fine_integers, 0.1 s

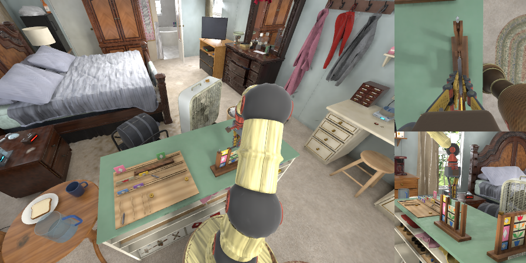R 378 -463 234, -1 -8 -100, -97 26 -1, 8. Base. Camera 40 134 954, 56 -45 -69, -63 -78 0
37773,-46343,23415,18727,-24475,837,814,0,0,0

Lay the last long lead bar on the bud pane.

37770,-46406,23128,19020,-24754,287,26,21,3,1
